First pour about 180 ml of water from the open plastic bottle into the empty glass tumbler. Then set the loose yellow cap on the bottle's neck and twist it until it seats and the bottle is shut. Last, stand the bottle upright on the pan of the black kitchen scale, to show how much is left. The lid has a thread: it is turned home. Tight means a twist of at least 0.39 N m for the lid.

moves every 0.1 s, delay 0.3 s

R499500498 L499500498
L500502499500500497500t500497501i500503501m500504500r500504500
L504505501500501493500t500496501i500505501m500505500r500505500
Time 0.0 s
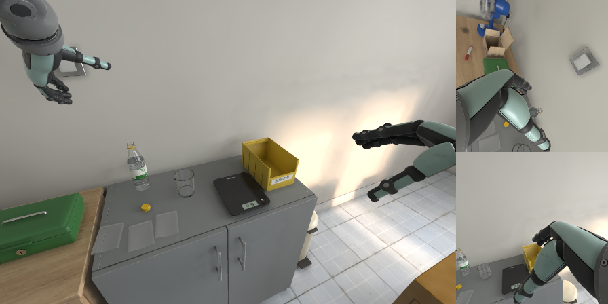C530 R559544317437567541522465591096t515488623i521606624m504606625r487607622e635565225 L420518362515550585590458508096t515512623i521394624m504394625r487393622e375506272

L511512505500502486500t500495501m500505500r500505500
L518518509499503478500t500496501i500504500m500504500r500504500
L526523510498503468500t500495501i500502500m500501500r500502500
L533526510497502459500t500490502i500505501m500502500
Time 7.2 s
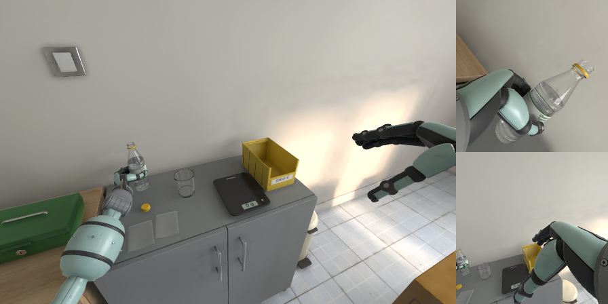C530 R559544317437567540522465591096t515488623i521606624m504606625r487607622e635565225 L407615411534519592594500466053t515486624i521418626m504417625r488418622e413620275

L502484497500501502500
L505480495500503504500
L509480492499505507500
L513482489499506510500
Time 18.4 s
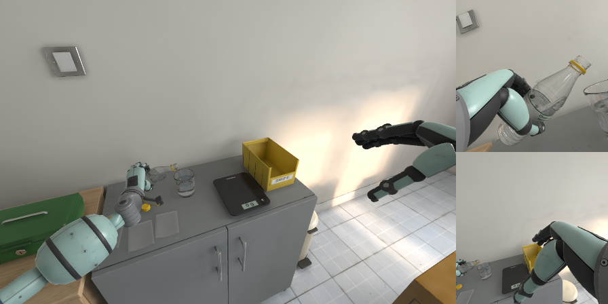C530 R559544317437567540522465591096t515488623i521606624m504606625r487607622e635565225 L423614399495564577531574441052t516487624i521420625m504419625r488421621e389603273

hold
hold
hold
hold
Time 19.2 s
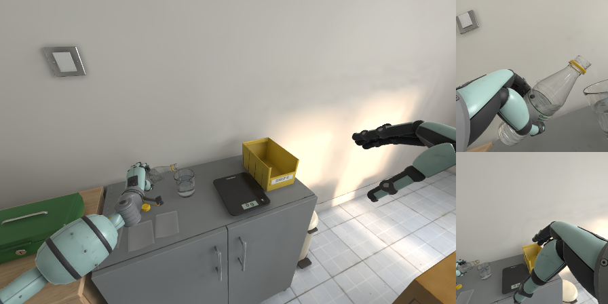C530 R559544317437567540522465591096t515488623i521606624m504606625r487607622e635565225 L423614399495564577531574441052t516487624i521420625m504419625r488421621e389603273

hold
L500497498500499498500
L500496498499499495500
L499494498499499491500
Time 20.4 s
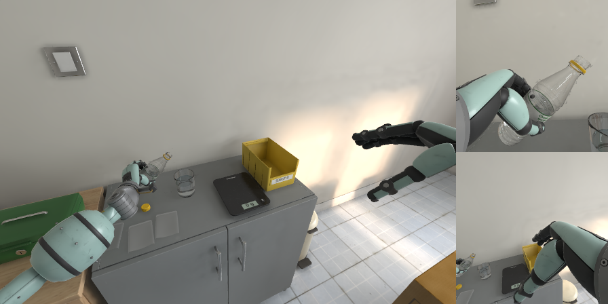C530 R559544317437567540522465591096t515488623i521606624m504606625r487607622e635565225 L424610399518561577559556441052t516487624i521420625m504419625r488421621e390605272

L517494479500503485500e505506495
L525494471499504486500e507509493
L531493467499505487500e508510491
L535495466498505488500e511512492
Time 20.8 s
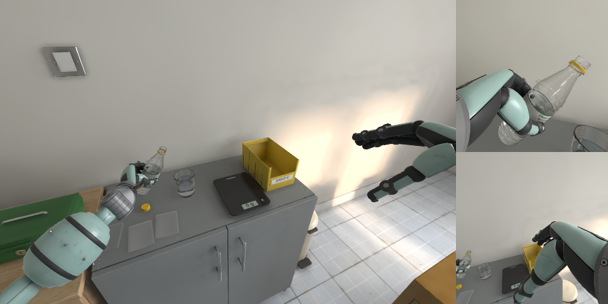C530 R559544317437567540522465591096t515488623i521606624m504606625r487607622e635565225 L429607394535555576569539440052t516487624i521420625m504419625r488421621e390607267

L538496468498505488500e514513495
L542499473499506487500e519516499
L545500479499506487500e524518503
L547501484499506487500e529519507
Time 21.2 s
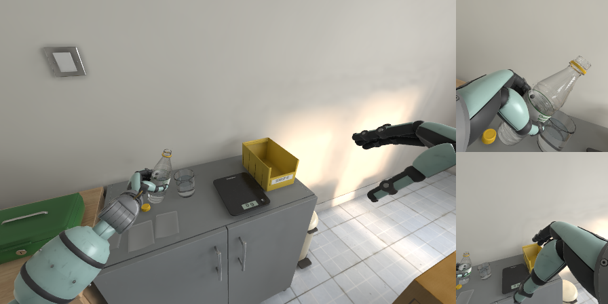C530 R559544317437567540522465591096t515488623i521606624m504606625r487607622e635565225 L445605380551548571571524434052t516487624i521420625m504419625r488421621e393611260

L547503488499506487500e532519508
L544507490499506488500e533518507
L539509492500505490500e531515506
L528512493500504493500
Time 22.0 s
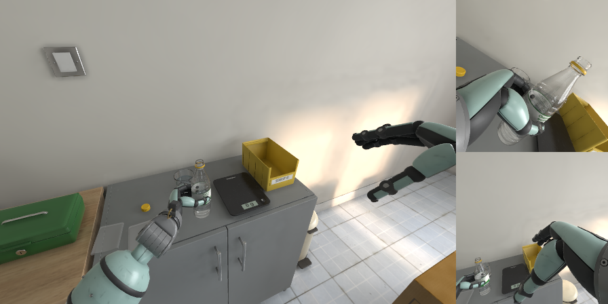C530 R559544317437567540522465591096t515488623i521606624m504606625r487607622e635565225 L480612370573529562564501423052t516486624i521420625m504419625r488421621e414624256

L499503499
L499501499t502475496r500503500
hold
L499500499
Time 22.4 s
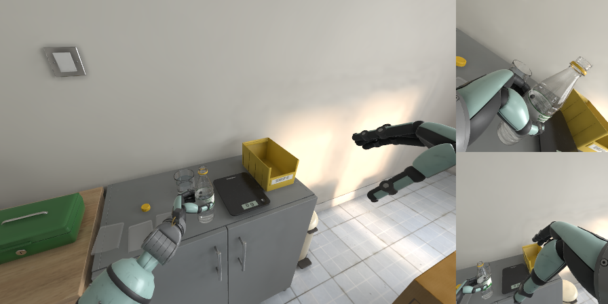C530 R559544317437567540522465591096t515488623i521606624m504606625r487607622e635565225 L480615370573529561564501423052t516486624i521420625m504419625r488421621e415625254

hold
Lt501481497i500510499m500507499r500502500
Lt500493500i500503500m500502500r500501500
Lt499500500i500499500m500499500r500499500
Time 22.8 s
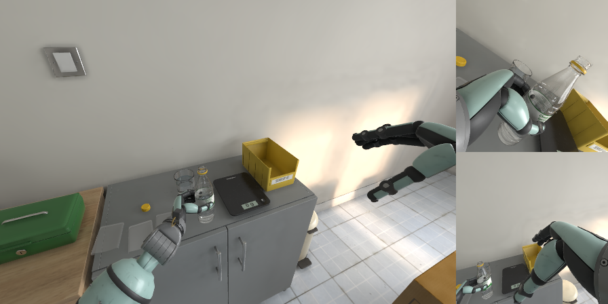C530 R559544317437567541522465591096t515488623i521606624m504606625r487607622e635565225 L480615370573529561564501423052t517486625i521420625m504419625r488421621e415625254

Lt499500500
Lt499500500i500499500m500499500r500498500
Lt500499500m500499500
Lt500501500i500497500m500497500r500496500
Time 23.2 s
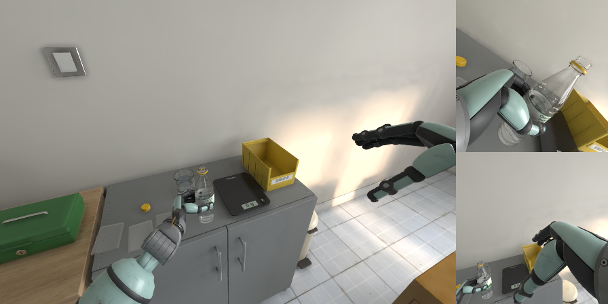C530 R559544317437567541522465591096t515488623i521606624m504606625r487607622e635565225 L480615370573529561564501423057t517490625i521418625m504418625r488420621e415625254

Lt499505500i500493500m500493500r500493500
Lt499509499i500489500m500490499r500490500
Lt498512499i500489500m500489500r500489500
Lm500493500r500491500
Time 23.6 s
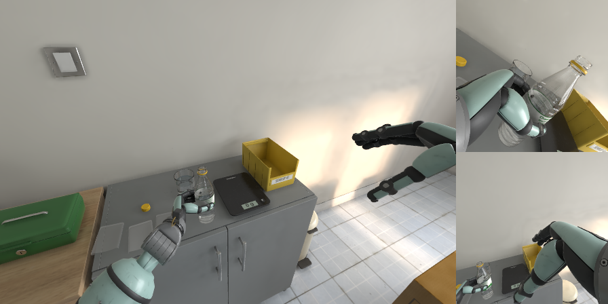C530 R559544317437567540522465591096t515488623i521606624m504606625r487607622e635565225 L480615370573529561564501423062t517492625i521415625m504414626r488416621e415625254

Lt499504500i500498500m500497500
hold
Lt500499500
hold
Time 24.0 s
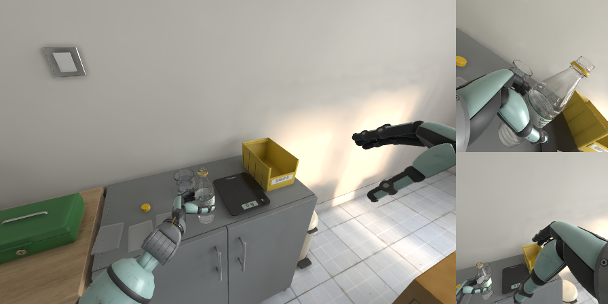C530 R559544317437567540522465591096t515488623i521606624m504606625r487607622e635565225 L480615370573529561564501423084t515503624i521405625m504404625r488405621e415625254

Re501494501 Lt500499500
Re505484495
Re506481493
Re504482496
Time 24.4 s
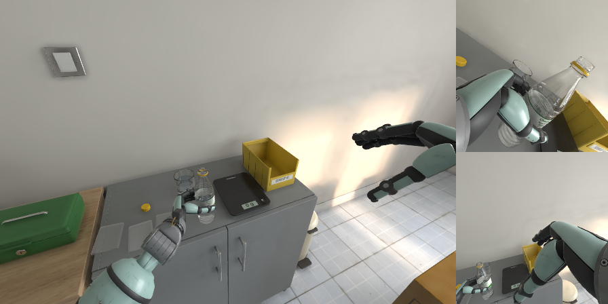C530 R559544317437567540522465591096t515488623i521606624m504606625r487607622e636564224 L480615370573529561564500423082t515502624i521405625m504404625r488404621e415625254

Re503483497
Re503484497
Re502484498
R499500498e502485498
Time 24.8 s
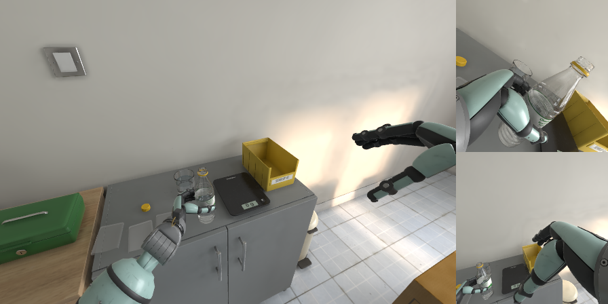C530 R559544317437567541522465591096t515488623i521606624m504606625r487607622e638554220 L480615370573529561564500423082t515502624i521405625m504404625r488404621e415625254

R498499498500499500500t500502501i500498501m500498500r500498500e501486500 L498499498t500501500i500499500m500499500r500499500
R494500499500498501500t500505501i500495501m500495500r500495500 L494499495t500504500i500496500m500496500r500496500
R490501500499496503500t500504501 L489497491e491498503
R482504501498492505500t500503501i500498501m500499500r500496500 L482496486499500501500
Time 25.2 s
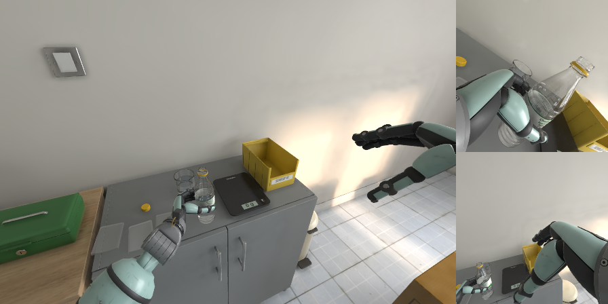C530 R559544317437567540521465591096t515488623i521605624m504606625r487606622e639547217 L480615370573529561564500423082t515502624i521405625m504404625r488404621e415625253

R475504501499489507500t500507501i500497501m500499500 L476493484498501502500
R469503501499487509500t500501500i500499500m500498500r500499500 L473493486497501504500
R466504501498486510500m500498500e493508527 L472495490495502508500
R465503500498486511500 L474497498493502511500
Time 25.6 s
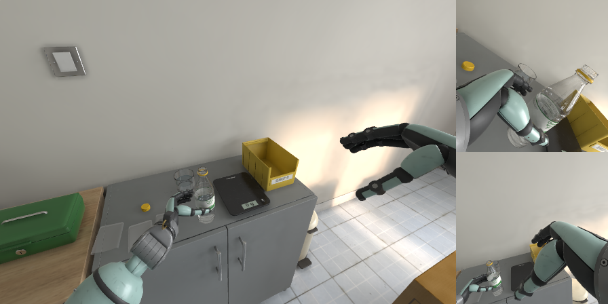C530 R550545318427561530512468594090t515496625i521600626m504602625r488601622e638548221 L471613364573532560563500423090t515506624i521401625m504401625r488400621e406621249

R465502500498487512500 L476499505492503513500e467472534
R466503500498487513500 L478502508491503514500e470471539
R467500499498488514500 L479501509490503515500e475469539
R468499499497489515500 L479499509491503515500e480467538
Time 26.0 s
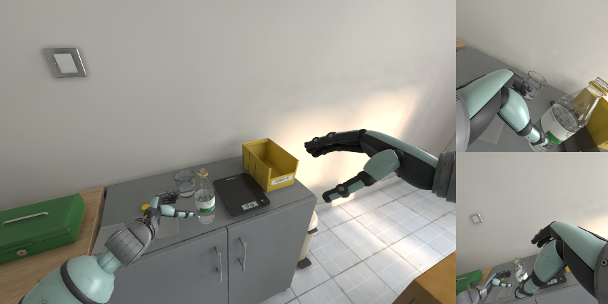C530 R537547318415550514499472596091t515494624i521600625m504601625r488601622e635552231 L462613364569548554561502421090t515506624i521401625m504401625r488400621e391610254

R468500499497490515500 L478500508491503515500
R469500501496492515500 L478501507490503514500
R471500503496493516500 L479500508490503514500
R472502504495495517500 L478501508491503515500
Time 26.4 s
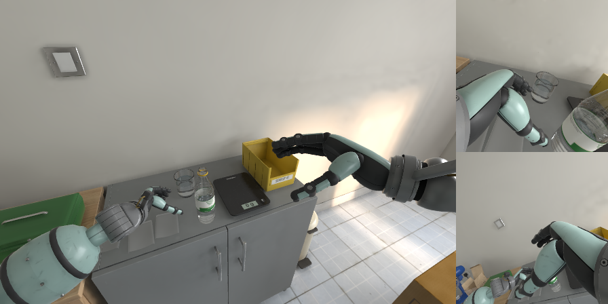C530 R523546317405531496487474596092t515493624i521600625m504601625r488601622e630560241 L452615368558569543557504418090t515506624i521401625m504401625r488400621e379595266

R473504506494497517500 L478501508491503515500
R474507509493499517500 L478501507490502515500
R474512513492502516500 L478501507490502515500
R475518516491505514500 L478501507491503515500
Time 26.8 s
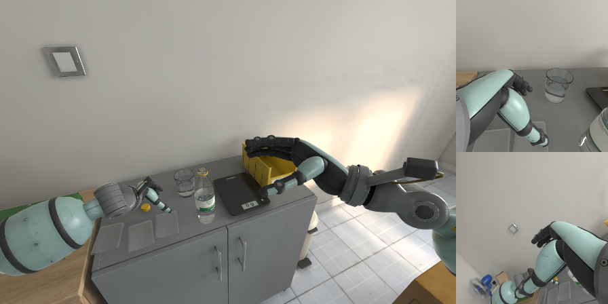C530 R511547320401506486485478596092t515493624i521600625m504601625r488601622e621573250 L443616372543585530552504415090t515506624i521401625m504401625r488400621e374581275

R476523517490508512500e486493521 L478501508491503514500
R481528519490511509500e487483524 L480501507491503513500
R485533521491513506500e483493521 L481501507492503513500
R488538522491514503500e480503518 L483502506493503512500
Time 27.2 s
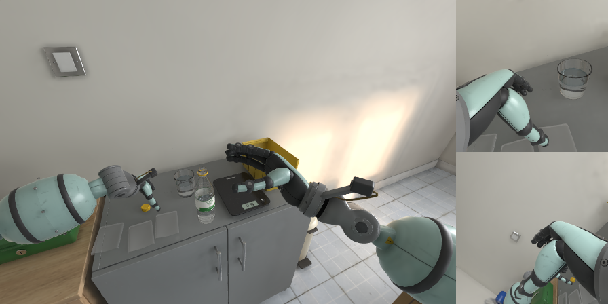C530 R502554328402482493495489599092t515493624i521600625m504601625r488601622e614576258 L434617375523596515548503413090t515506624i521401625m504401625r488400621e374573284

R488541523492515500500e477507518 L485501505493502511500
R489543522493515497500 L488501503494501508500
R491543522493516495500 L491501502497501505500
R492542521494516493500 L494500500499501503500
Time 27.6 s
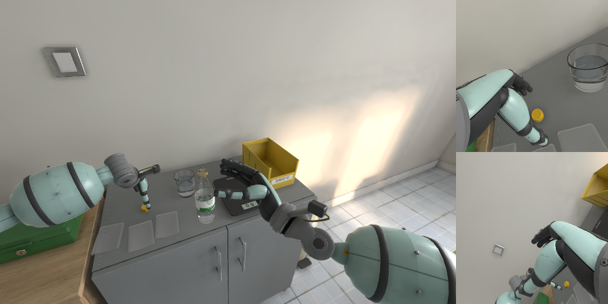C530 R496571340404478516516502599092t515493624i521600625m504601625r488601622e607573266 L426618379505600503544500410090t515506624i521401625m504401625r488400621e378573289

R493542520496516491500
R495540520497516490500
R497536520497515489500
R498530517498513490500
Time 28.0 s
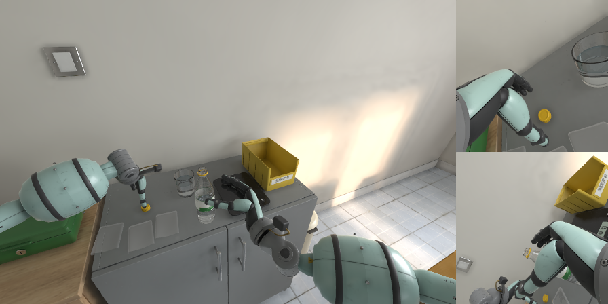C530 R493593352410491542542507591092t515493624i521600625m504601625r488601622e596577272 L424618380500600500543500410090t515506624i521401625m504401625r488400621e379574291

R499525514499511491500
R500517510500509493500
R500510505500506495500
R500505502500503497500 L498500498
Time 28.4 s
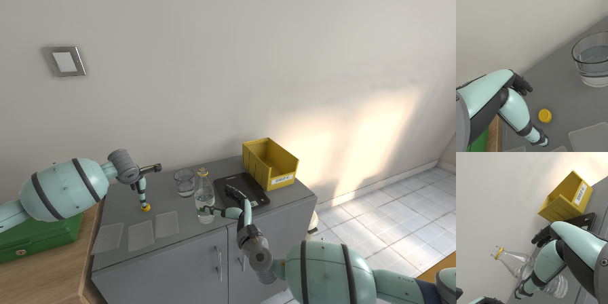C530 R493605360418503557557503582092t515493624i521600625m504601625r488601622e585581276 L424618380500600500543500410090t515506624i521401625m504401625r488400621e379574291

hold
hold
hold
hold
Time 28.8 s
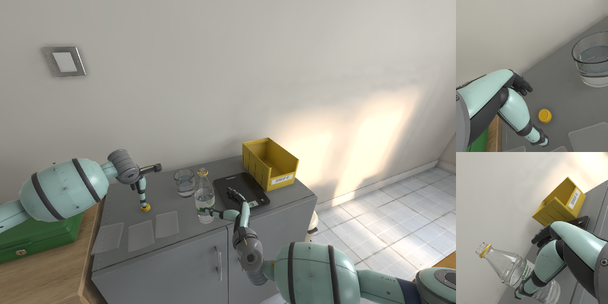C530 R493609362421507562562500579092t515493624i521600625m504601625r488601622e582582277 L424619380500600500543500410090t515506624i521401625m504401625r488400621e379574291

hold
R499497498
L498500498
hold
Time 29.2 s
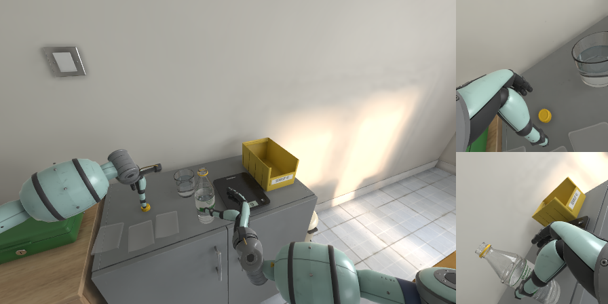C530 R493609362421507562562500579092t515493624i521600625m504601625r488601622e582582277 L424619380500600500543500410090t515506624i521401625m504401625r488400621e379574291

hold
hold
L498499498
Lt500501500i500498500m501499500r500504500
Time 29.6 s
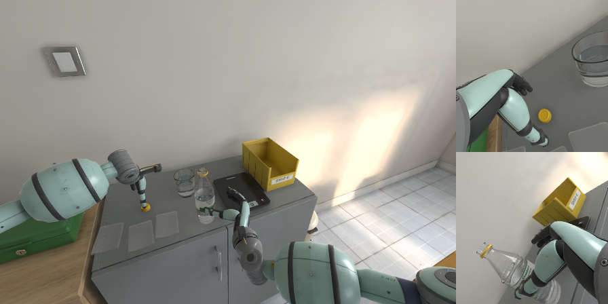C530 R493608362421507562562500579092t515493624i521600625m504601625r488601622e582582277 L424619380500600500543500410090t515506624i521401625m504401625r488400621e379574291

Lt500503500i501496500m501497500r500525497
Lt501505499i502495499m502495500r501555474
Lt501505499i502496499m502494500r502552454
Lr501533453
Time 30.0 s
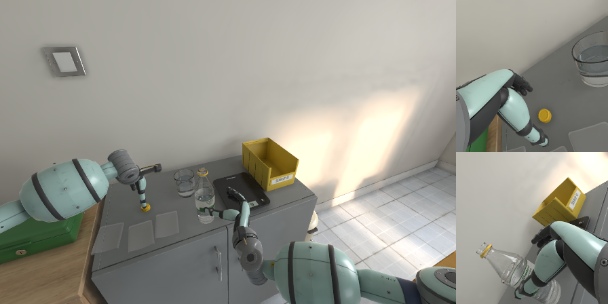C530 R493608362421507562562500579092t515493624i521600625m504601625r488601622e582582277 L424619380500600500543500410093t515507624i521399625m504400625r488407621e379574291

Li501498500r501508469
hold
Lr501500494
Lr500500497
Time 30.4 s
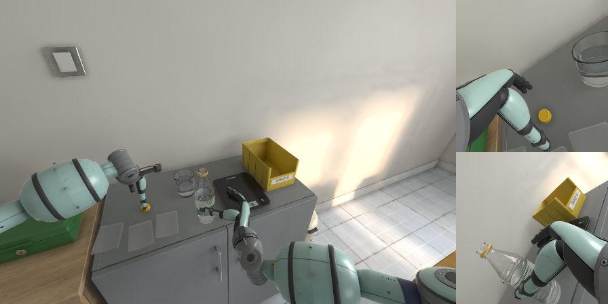C530 R493608362421507562562500579092t515493624i521600625m504601625r488601622e582582277 L424619380500600500543500410096t515512623i523394624m506394625r490460572e379574291

R498499499t500502500i500498500m500498500r500498500 L498500498t499493501i500502501m500502500
R493501502t500505501m500499500 L498502498t499490501i500505501m500506500
R487503506t500510502i500495501m500497500 L498504498t500487501i500509501m500509500
R480505511t500502500i500499500m500499500 L498506498t500488500i500510500m500511500
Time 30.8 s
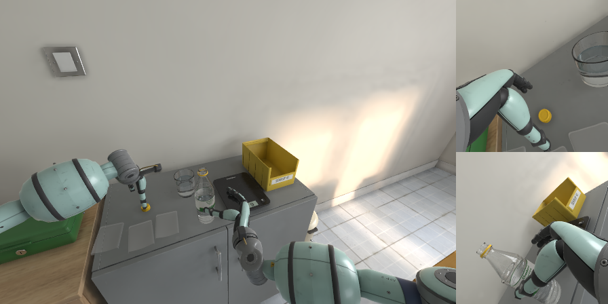C530 R492608362421507562562500579090t515494624i521599625m504600625r488600622e582582277 L423619380500600500543500410096t515509624i524395625m506395625r490460566e379574291

R475506514t500498499i500501500e469510504 L497508498t500489500i500510500m500511500
R473507515t500495499e466519498 L497509499t500493500i500510500m500511500
R475507514t500499500i500499500m500498500r500498500e465521495 L498509499t500493500i500511500m500511500
R480505512t500504500i500494500m500494500r500495500e469512498 L498508498t500494500i500501500m501500500
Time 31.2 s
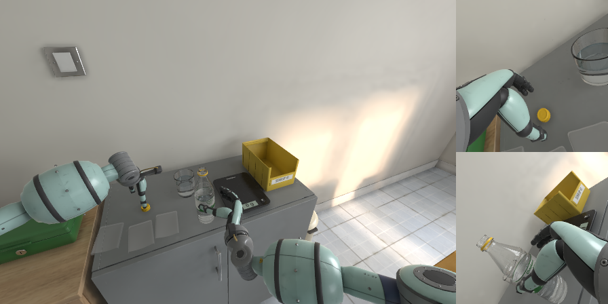C530 R485610367421507561561500579084t515499625i521597626m504598625r488599622e573585278 L423621380500600500543500410074t515495624i524406625m506406625r490460566e379575291

R484502509t500508500i500491500m500491500r500491500e474503502 L498508498t500488500i500501500m500501500r500500499
R487500508t500501500i500501500m500499500r500494500e478499503 L498509498t500499500i500502500m500502500r501500500
R489499507t500506500i500498500m500498500r500494500e480498502 L498509498t500501500i500505500m500505500r500500501
R491498506t500500499m500498500r500499500 L498509498i500505500m500505500r500500501
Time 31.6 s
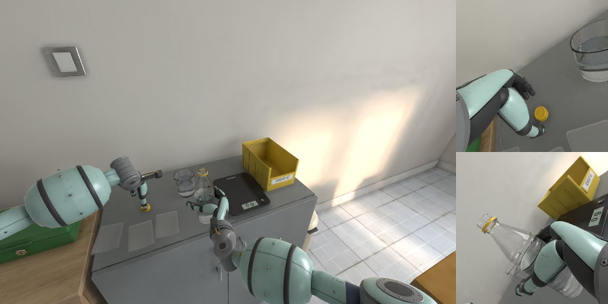C530 R476613373421507561562500579077t515500625i521592626m504593625r488594622e561590277 L423625380500600500543500410060t515487624i524412625m507412625r490460566e380576290

R492498504t500503500i500502500m500495500r500496500 L498508499t500495500i500502500m500502500r499500500
R495499502t500503500m500495500r500495500 L498508499t501487499i500504500m500504499r500500497
R496499500t500505500m500495500 L498508498t500498500i500501500m500501500r500500499
R498498499m500495500r500495500 L498507498t500505500r500500501
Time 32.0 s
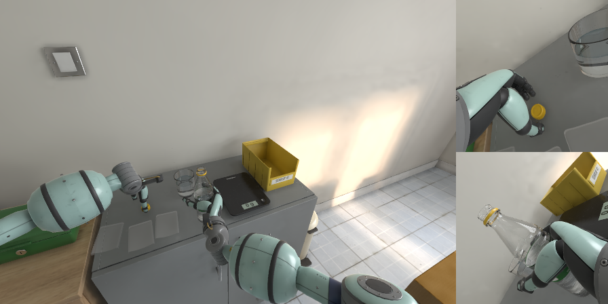C530 R471613376421507561562500579073t515503624i521593626m504589625r488588622e555590278 L423630380500600500543500410052t515485624i524418625m506418625r490460566e380578290

Rt500504500i500501500m500495500r500495500 L499506498r500500502
Rt500504500m500495500r500495500 L499505498
Rt500504500i500501500m500495500r500495500 L499504498
Rt500504500i500501500m500495500r500495500 L498502498
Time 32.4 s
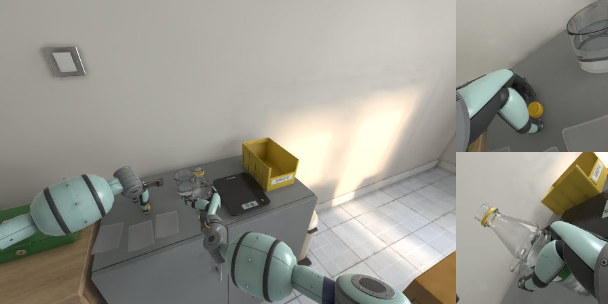C530 R470613377421507562562500579067t515508624i521596626m504584625r488583622e553589278 L423633380500600500543500410052t515486624i524419625m506419625r490460566e381580289

Rt500504500m500495500r500495500
Rt500504500i500501500m500495500r500495500 Li500499500
Rm500495500r500495500
Rt499503500i500501500m500495500r499500500
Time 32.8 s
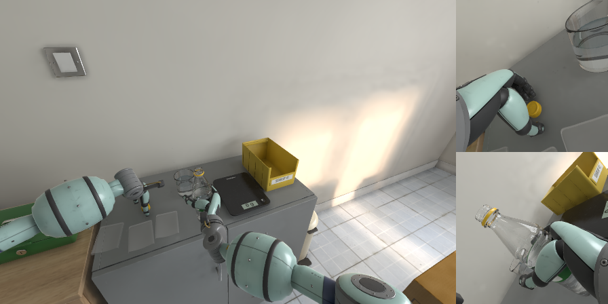C530 R470613377421507562562500579060t516513624i521598626m504578625r488577622e553589278 L423634381500600500543500410053t515487624i524420625m506419625r490460566e381580290

Rt499499500m500495500r500501500 Li500498500
Rm500495500
Rt500498500i500501500m500495500
Rm500495500
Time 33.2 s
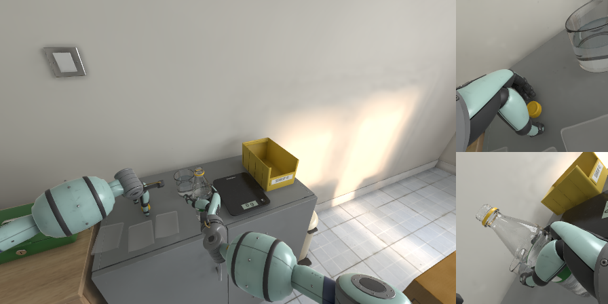C530 R470613377421507562562500579054t515516624i521599626m504572625r487574622e553589278 L423634381500600501543501410053t515487624i524420625m506419625r490460566e381580289

Rm500495500 Lm500499501
Rm500495500
Rm500495500
Rt500503500i500499501m500499500r500502500
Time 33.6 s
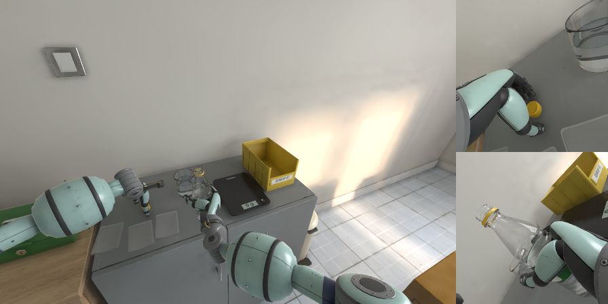C530 R470613377421507562562500579053t515514624i521600626m504565625r488575622e553589278 L423634381500600501543501410053t515487624i523419625m506419625r490460566e381580289

Rt501513499i500494502m500499499 Li500501500m500498501
Rt502521496i499488502m500497498r500502500
Rt501522496i499487502m500495498r500500499
Rt501517496i499487500m500492497r500497499
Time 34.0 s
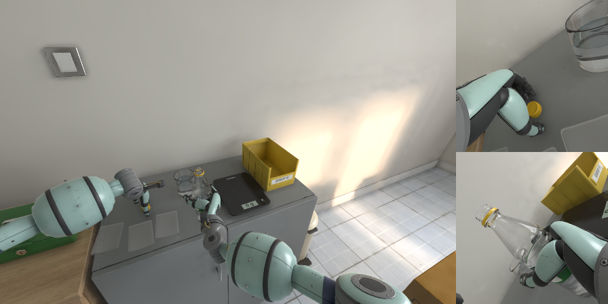C530 R470613377421507562562500579046t515519624i521598626m504563625r488576622e553589278 L423634381500600501543501410054t515487624i524418625m506419625r490460566e381580289

Rt500511498i500491500m500491498
Rm500492498r500498500
Rt500509498i501495499m500492498r500498500 Lm500497501
hold
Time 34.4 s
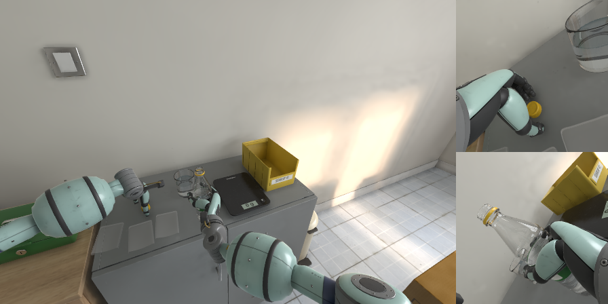C530 R470613377421507562562500579025t516531622i520585627m504557623r488574621e553589278 L423634381500600501543501410053t515487624i524419625m506419625r490460566e381580290

hold
Rt499510498i500501500m501495499r500498500 L498500498t500502500i500498500m500496501
L498499498m500495500
hold
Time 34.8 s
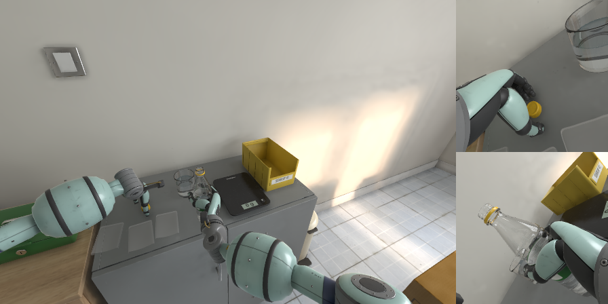C530 R470613377421507562562500579022t516531621i521581626m504555623r488573621e553589278 L423634381500600500543501410054t515487624i524419625m506419625r490460566e381580290

L499499499
Rt499508498i500499500m500494498r500499500
Lm500501500
Lm500502500
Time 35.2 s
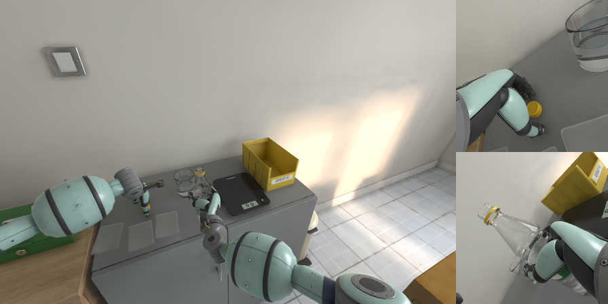C530 R470613377421507562562500579022t516532622i521583626m504556624r488571621e553589278 L423633380500600500543500410058t515489624i524417625m506415625r490460566e381580289

Lt500496500i500504500m500503500
Lt500494500i500505500m500505500
Lt500495500i500505500m500505500
Rt498508499r500499500 Lt500496500i500505500m500505500
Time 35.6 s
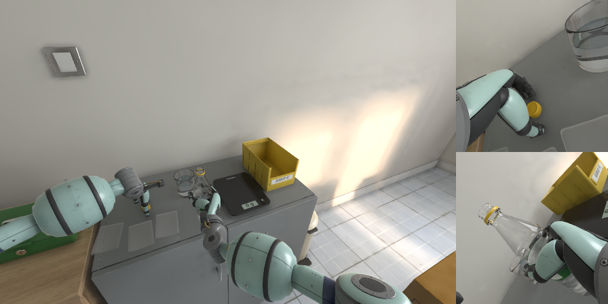C530 R471613377421507562562500579022t516532622i521582626m504556624r488570621e553589278 L423633380500600500543500410057t515489624i524417625m506416625r490460566e381580290

Lt500496500i500505500m500505500
Li500505500m500505500
Lt500497500i500505500m500505500
Lt500497500i500505500m500505500
